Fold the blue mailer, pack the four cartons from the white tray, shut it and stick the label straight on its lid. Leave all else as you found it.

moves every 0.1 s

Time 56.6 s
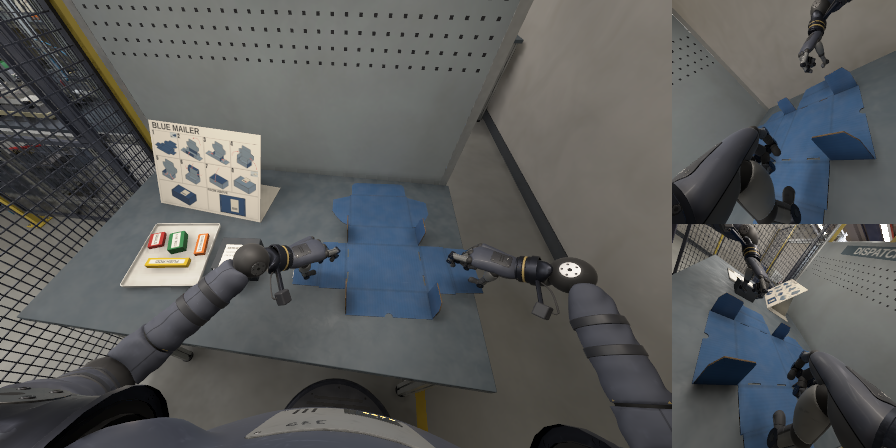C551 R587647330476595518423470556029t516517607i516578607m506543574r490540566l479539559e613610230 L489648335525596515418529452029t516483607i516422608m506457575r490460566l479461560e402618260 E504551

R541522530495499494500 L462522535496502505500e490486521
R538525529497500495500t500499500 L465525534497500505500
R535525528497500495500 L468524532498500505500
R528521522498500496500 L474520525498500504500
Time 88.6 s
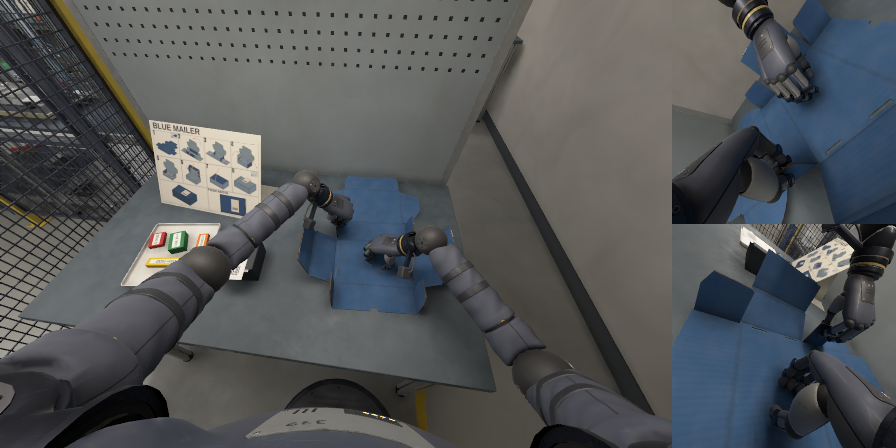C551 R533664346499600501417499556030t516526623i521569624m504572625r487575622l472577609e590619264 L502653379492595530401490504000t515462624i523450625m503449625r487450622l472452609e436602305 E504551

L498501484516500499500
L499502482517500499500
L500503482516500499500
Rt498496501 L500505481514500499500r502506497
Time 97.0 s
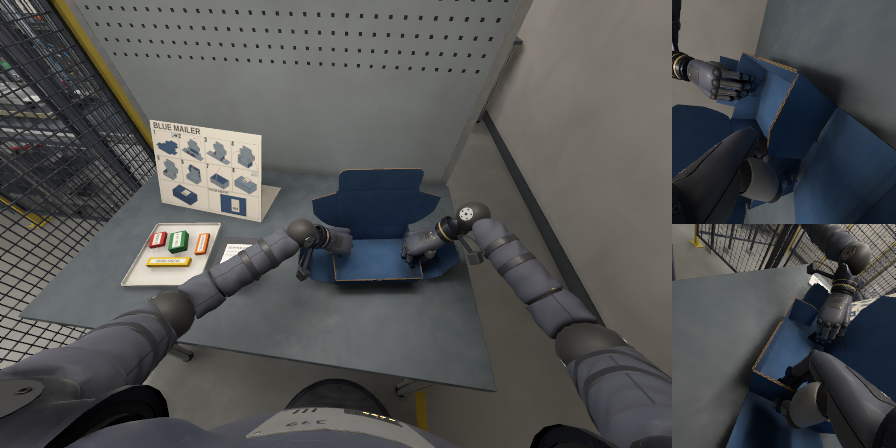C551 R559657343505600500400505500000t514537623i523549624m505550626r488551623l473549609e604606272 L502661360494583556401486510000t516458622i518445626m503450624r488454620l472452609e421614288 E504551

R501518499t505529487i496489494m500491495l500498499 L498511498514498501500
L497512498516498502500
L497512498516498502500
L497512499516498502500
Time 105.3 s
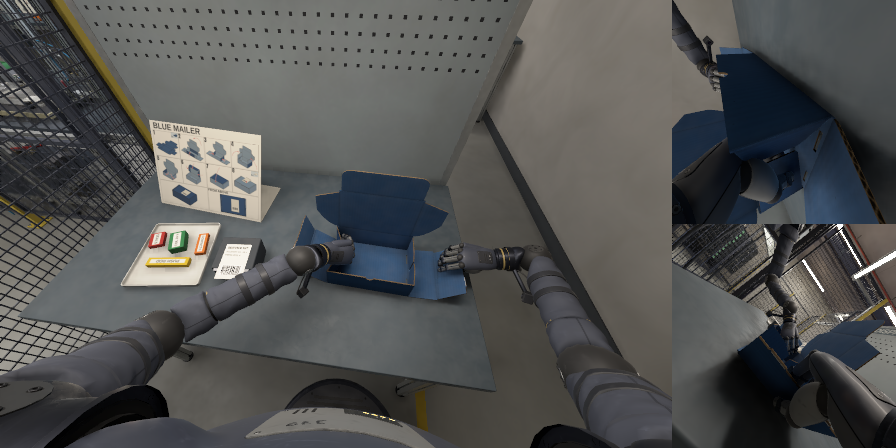C551 R582660340448582525415448494000t515538623i521554626m504550625r488547622l472549609e604610265 L504661360501558581402483513000t516460623i518447626m503451624r488454620l472452609e417617280 E504551

R489482502498503487500e514500476
R484477502498504485500e516496477
R481476503498505484500
R479477503498505484500r501497498
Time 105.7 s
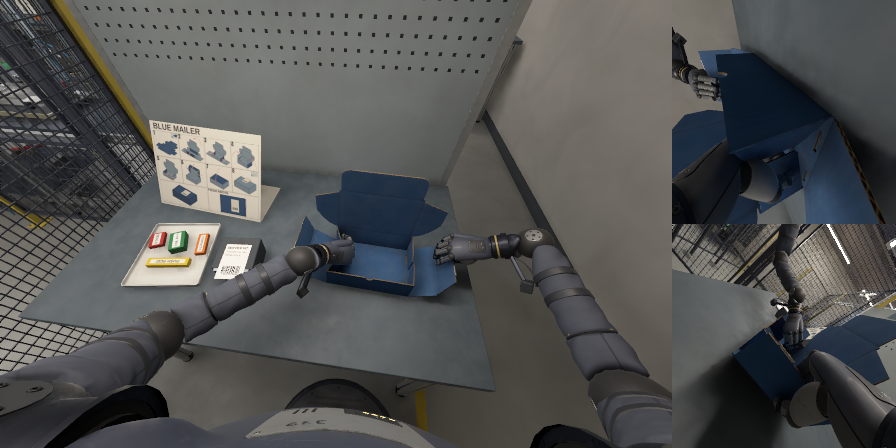C550 R576650341471592526405470501000t514538623i521552626m504550626r487548622l472549609e611609256 L504661360501558581402483513000t516460623i518447626m503451624r488454620l472452609e417617281 E504551

R478478503498504484500
R477480503498504485500
R476482505499504486500
R475484505499504489500
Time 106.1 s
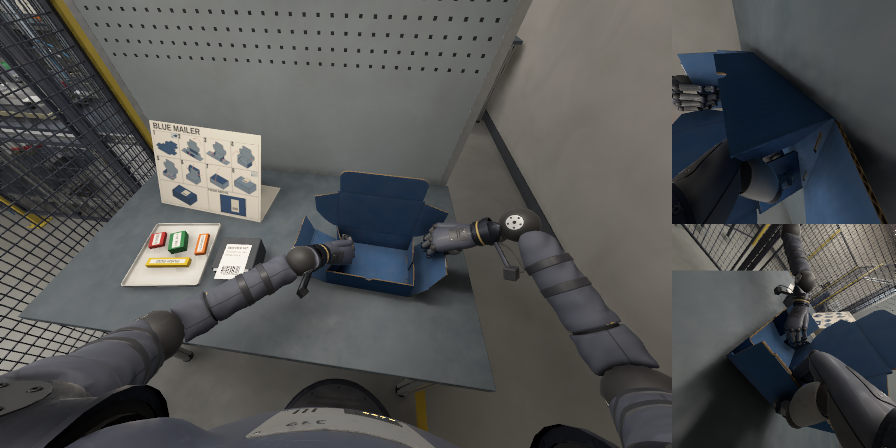C550 R567642342495597525401493508000t515536624i521551625m504549625r488546621l472549609e613606257 L504661360501558581402483513000t516460623i518447626m503451624r488455620l472452609e417617281 E504551

R473487505499503492500t502516494i500492496r500499500
R473490504499501494500
R473493504499501496500i500495498m500498499
R479499504i499494498
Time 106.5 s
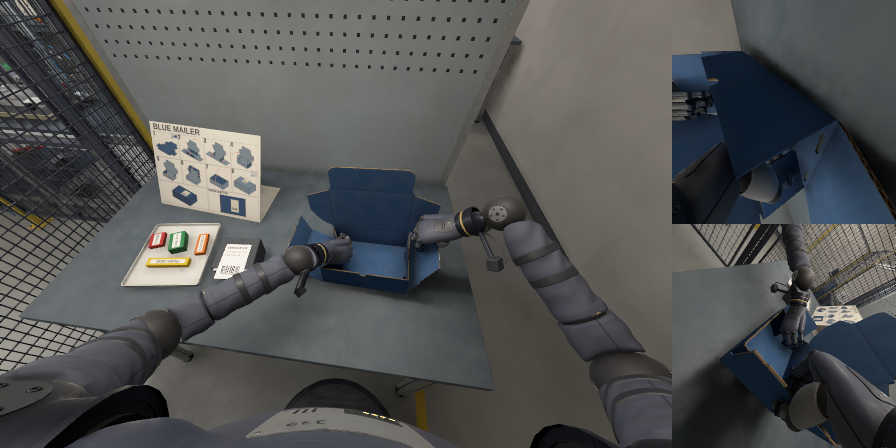C550 R559636344502597525401500511000t515533624i521549624m504547624r488546621l472549609e611605263 L502661362501557582402483513000t516460623i518447626m503452624r488455620l472452609e415617282 E504551

R484505504
R487508504498499498500r500499500 L503512499
Ri499493497m501496498r500499499
Rt501516495i499492496m501494497r501496498 L499511500
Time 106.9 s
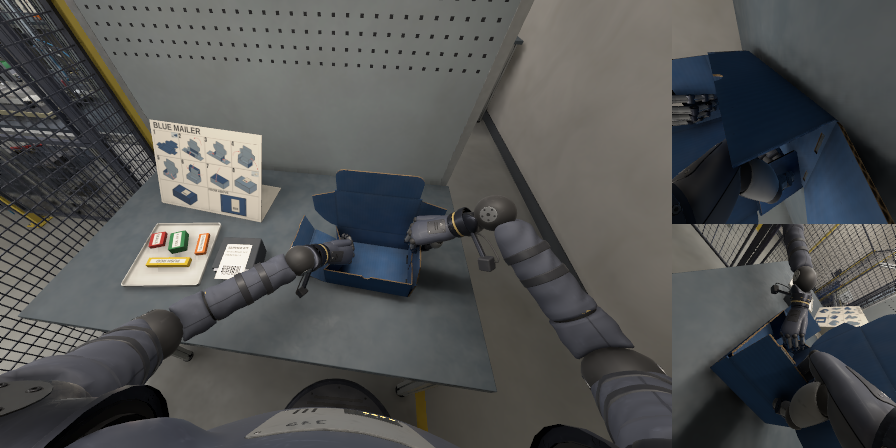C551 R556637343503597523400501510000t515536624i521550625m504549625r487548622l472549609e611606263 L504661360502558581402484514000t516460623i518447626m503451624r488455620l472452609e417617281 E504551

hold
Rt501512496i499494497m500496497r501497498
R500499502t500504499i500498499m500499499r500499500
R501498502t500499500i500501500m500501500r500501500l500501500 L499511500
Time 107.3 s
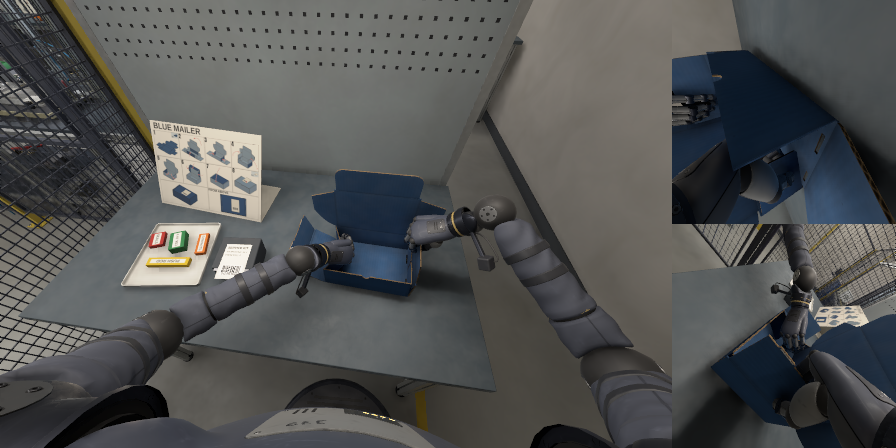C551 R556637343504597523400501510000t515536624i521551625m504550625r488548622l472549609e610606264 L504661360501558581402484513000t516460623i518447626m503451624r488455620l472452609e417617281 E504551

R501497502t500498499i500502500m500502500r500502500l500503500
R500497502t500497499i500503500m500503500r500504500l500504500
R500499501t500497499i500505500m500505500r500505500l500505500
Rt500488500i500514500m500513500r500515500l500519500 L498510500
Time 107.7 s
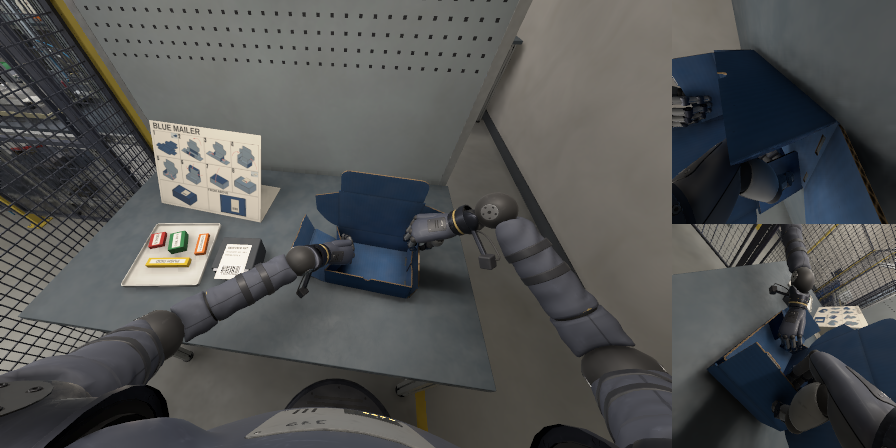C550 R556636343504597523401501510008t515531623i521555625m504554625r488553622l472554609e610605264 L504661360501558581402483513000t516460623i518447626m503451624r488455620l472452609e417617281 E504551

Rt500485501i500515501m500517501r500520501l500517500
Rt500490501m500512500r500515500l500511500
Rt500499501m500507500l501506500
Rt500504500r500501499
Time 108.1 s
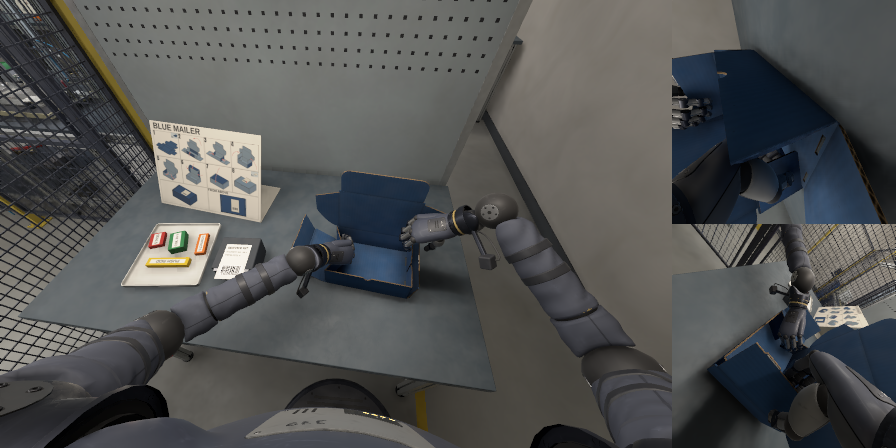C551 R556636343504597523401501510032t515521625i521568626m504568625r488570622l472570610e610605264 L504661360501558581402483513000t516460623i518447626m503451624r488455620l472452609e417617281 E504551

Ri500501500
R501502501
Rt500501500
R500502502
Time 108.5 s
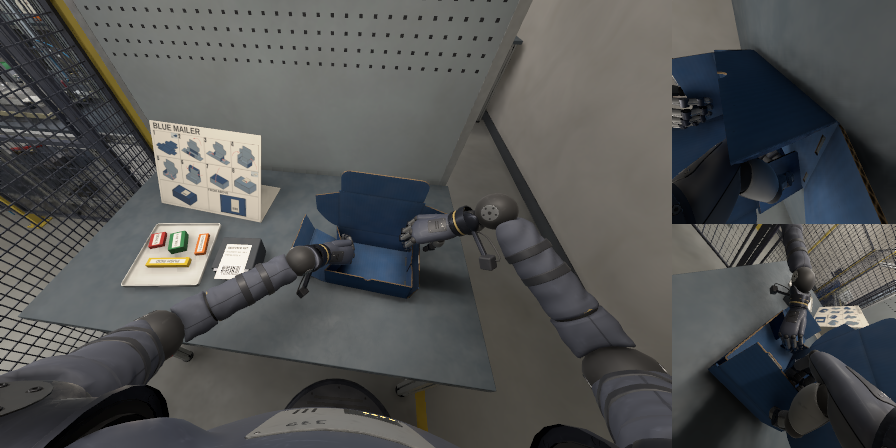C550 R557636343504597523401501510030t515524624i521569626m504569625r488570622l473572610e611605264 L504661360501558581402483513000t516460623i518447626m503451624r488455620l472452609e417617281 E504551

hold
hold
R505488501t500505500i500495500m500495500r500495500l500496499
R511477501499501502500
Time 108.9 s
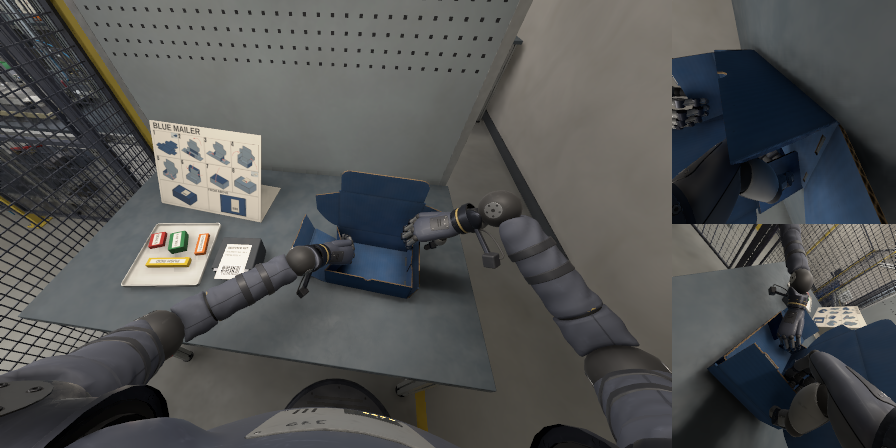C551 R558633343503597523401501510026t515526624i521567626m504567625r488568622l473570609e611605264 L504661360501558581402483513000t516460623i518447626m503451624r488455620l472452609e417617281 E504551

R517482502494504509500t500502500i500498500m500499500l500496500
R521494504490507517500t500507499i500496499m500498500
R524507505489509522500t500502500i500498500
R529515504490509524500t500507498i500495499m500497499
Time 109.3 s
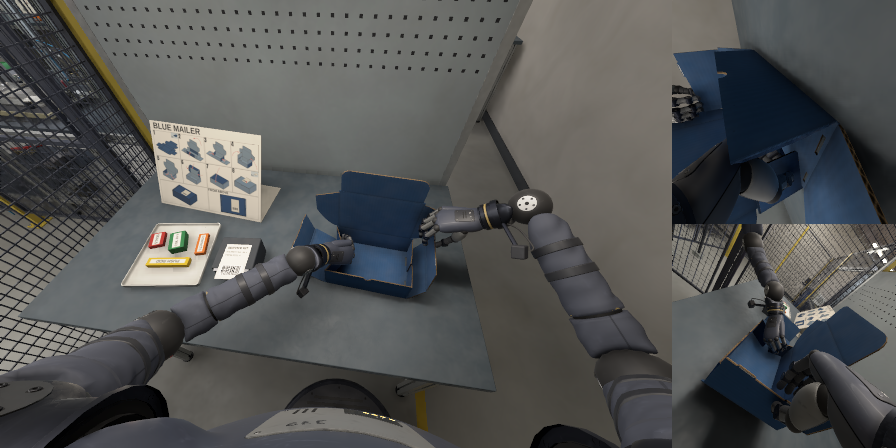C551 R566631343479597510405477522018t515531624i521563625m504564625r488565622l473567609e613604262 L504661360501558581402483513000t516460623i518447626m503451624r488455620l472452609e417617281 E504551

R538518499496508524500t500498500i500501500m501500500
R545520496503508522500m500501500
R539532496505507517500
R526545498503504511500
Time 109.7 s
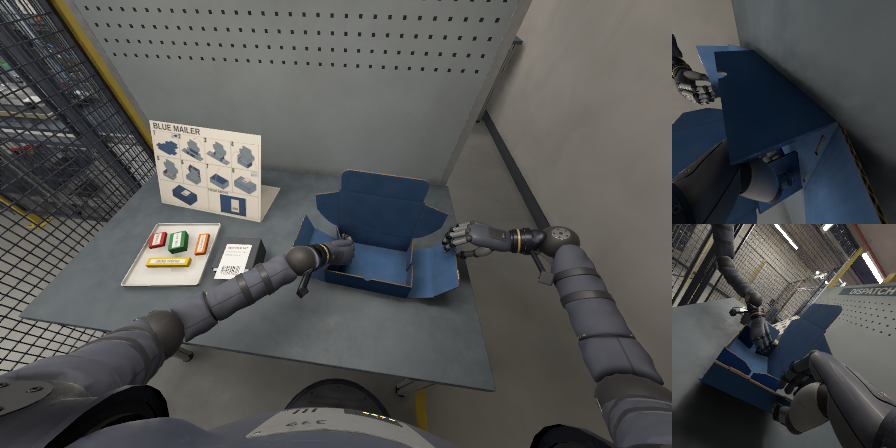C550 R582642342452586517420449531020t515530624i521564625m504565625r488565622l473567609e612608254 L504661360501558581402483513000t516460623i518447626m503451624r488455620l472452609e417617281 E504551

R511552500501502505500
R501551502
R498542501
R499529501
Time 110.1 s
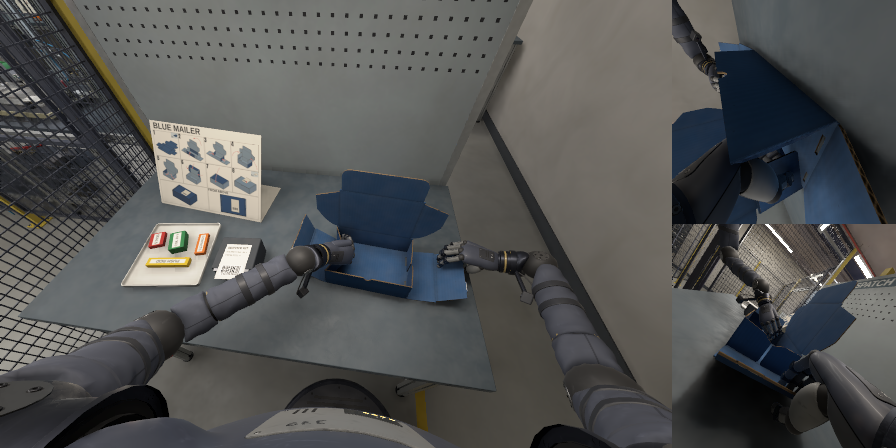C551 R584662341449584518422446531020t515529624i521564625m504565625r488565622l473567609e605613258 L504661360501558581402483513000t516460623i518447626m503451624r488455620l472452609e417617281 E504551

R499515502
R499507501
Rt499496502
R499504501t499494502m500499500
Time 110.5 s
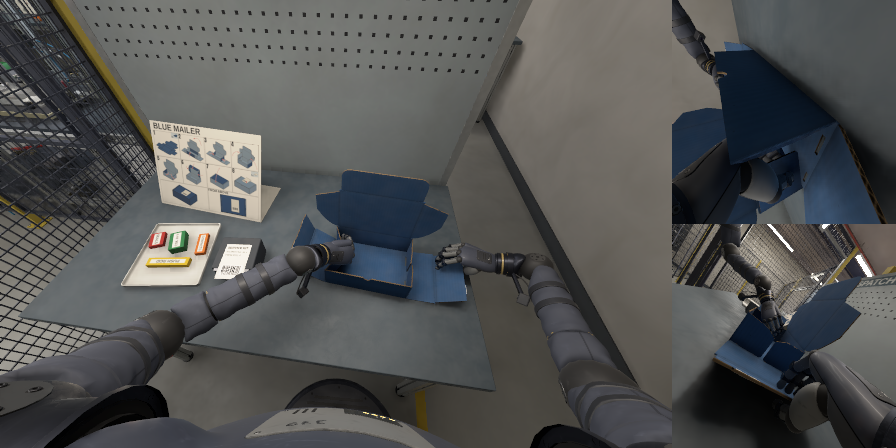C550 R584664342450585518421447531015t516534623i521564625m504565625r488565622l473567609e604613260 L504661360501558581402483513000t516460623i518447626m503451624r488455620l472452609e417617281 E504551

R499503499500501500500t499487502i500505500m501505500r500505500l500505500
R498500484500505500500t499475501i500514500m501514500r500513500l500512500
R496496471500509500500t500465500i500519500m500515500r500514500l500516500
R494490477502506502500t501464499m500515500r500512500
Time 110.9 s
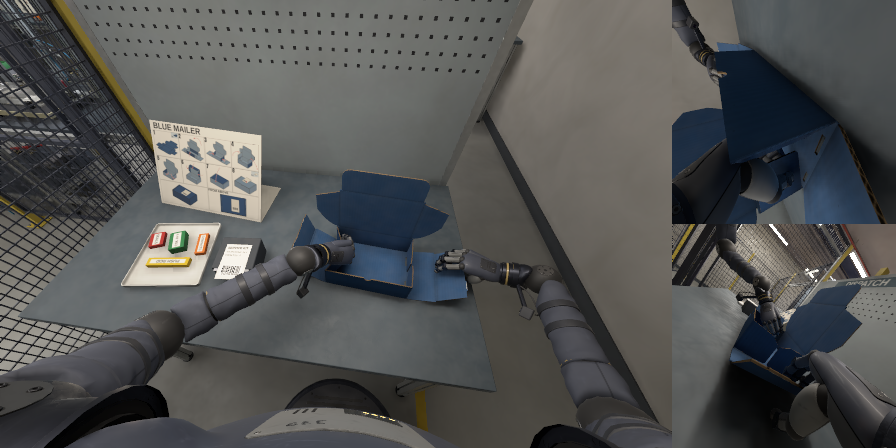C550 R583661334451584523424446537047t514517624i521579625m504578625r488578622l473581610e606615247 L504661360501558581402483513000t516460623i518447626m503451624r488454620l472452609e417617281 E504551

R491487492504501503500t502469498m500508500r500509500
R488485503506497503500t503478497m500504500l500504499
R485481507508495503500t504489498
R483479507509495502500t500509502
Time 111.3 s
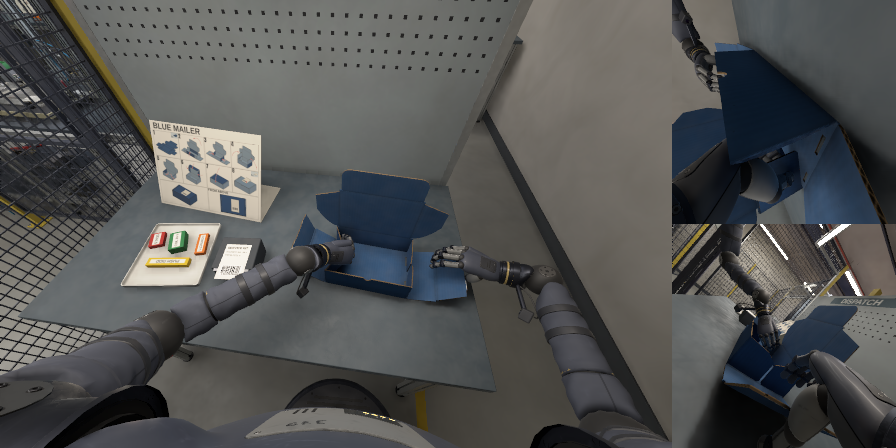C551 R577653335447579530425440527078t518491621i521584625m504584625r488585622l473586609e605617243 L504661360501558581402483513000t516460623i518447626m503451624r488454620l472452609e417617280 E504551

R480481507509495500500t498515503
R477484509509495499500t497516502
R474487511509496498500t499511501e495503505
R472492513509495497500t500508500e494503508
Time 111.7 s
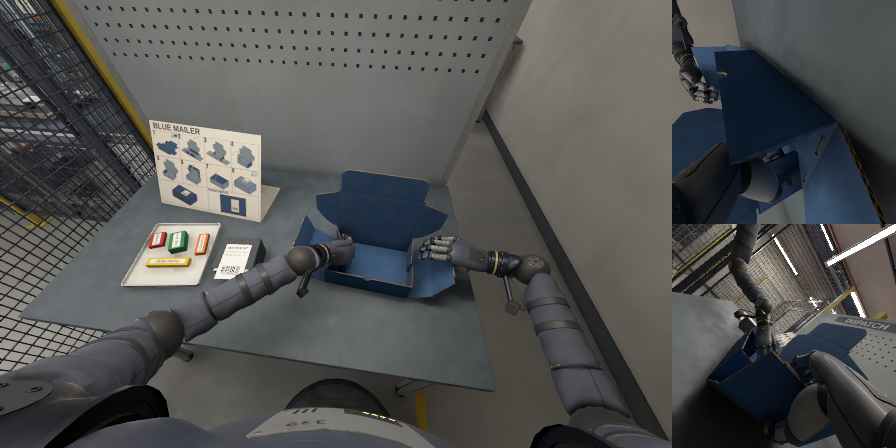C550 R566646339447576537422439513062t515507624i521584625m504584625r488585622l473586609e603618244 L504661360501558581402483513000t516460623i518447626m503451624r488454620l472452609e417617281 E504551

R471497513508494497500t500506500
R472504514507494495500
R475509514507495493500
R477518513506496491500
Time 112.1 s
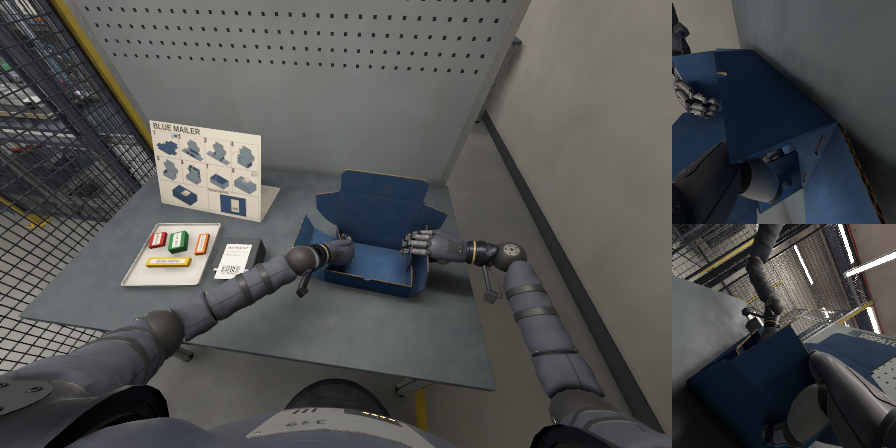C550 R555646345451577541416446500068t518501624i521584625m504584625r488585622l473586609e599619251 L503661361500558581402483513000t516460623i518447626m503451624r488455620l472452609e417617282 E504551

R480526513505496491500t498508501r500498500l500498500
R485524509503496495500t497516500i500495500m500498499r500494500l500494500
R489517506t497526500i500492500m500496499 L501510501
Rt498531500i500490500m500495500
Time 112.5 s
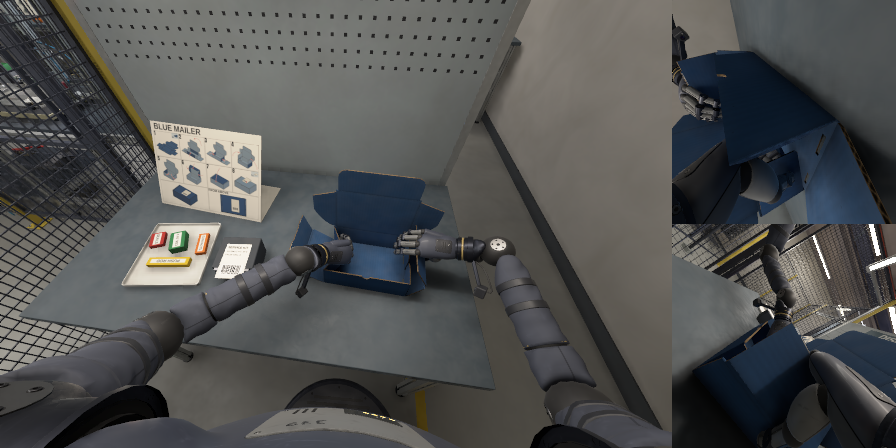C550 R553649347459581542411455499072t519495624i520581625m504581624r488579622l473581609e598619254 L503661361500558582402483512000t516461623i518447626m503452624r488455620l472452609e417617282 E504551

R492515504m500497500
R493514504
R497508502500497506500
R502501499498497507500 L502510501
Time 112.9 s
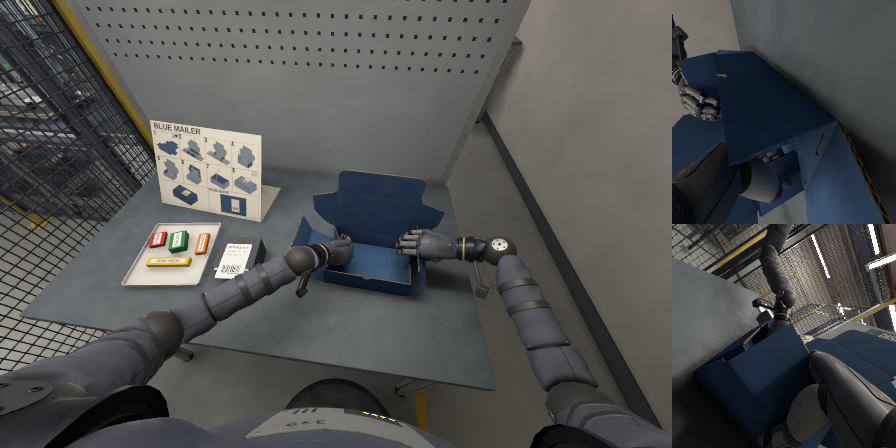C550 R554648346458581540411454500068t517496624i520578625m504579625r488579622l473581609e599619253 L503661361500558582402483512000t516460623i518447626m503452624r488455620l472452609e417617281 E504551

R508494497497498507500
R515485496495501506500
R521479494492504504500t500525499
R527478493490507503500t500516498i500490499m500495500r500495500l500495501 L502510501
